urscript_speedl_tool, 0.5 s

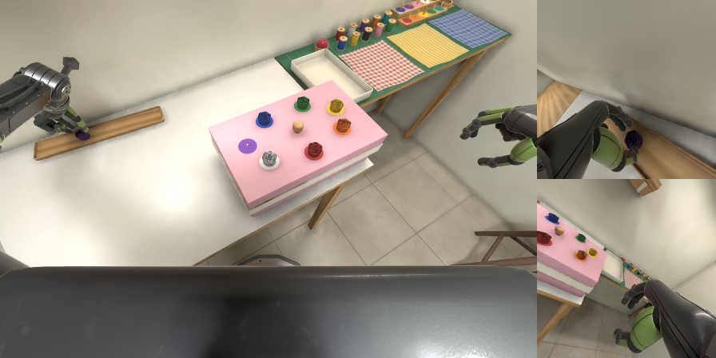R 418 348 258, -1 96 26, -26 -26 93, 43, tips 15 18 124, 24 76 125, 6 76 125, -10 40 66, -21 39 59. L -603 523 458, 1 100 5, 99 0 -10, 36, tips 15 -22 124, 24 -72 125, 6 -73 125, -10 -40 67, -22 -39 60. Base. Head 0 62. Camera 566, 0 88 47, 100 0 0

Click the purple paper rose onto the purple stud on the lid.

speedl(in_tool([0.000, 0.000, 0.000, 0.00, 0.00, 0.00]), a=5) # right
rq_move(140) # right
set_thumb([0.000, 0.000, 0.000]) # right
set_index([0.000, 0.000, 0.000]) # right
set_middle([0.000, 0.000, 0.000]) # right
set_ring([0.000, 0.000, 0.000]) # right
set_little([0.000, 0.000, 0.000]) # right
speedl(in_tool([-0.001, 0.000, 0.012, 0.00, 0.00, 0.00]), a=5) # left
rq_move(161) # left
set_thumb([0.000, 0.000, 0.000]) # left
set_index([0.000, 0.000, 0.000]) # left
set_middle([0.000, 0.000, 0.000]) # left
set_ring([0.000, 0.000, 0.000]) # left
set_little([0.000, 0.000, 0.000]) # left
set_base([0.000, 0.000, 0.000])
set_head([0.00, 0.00])
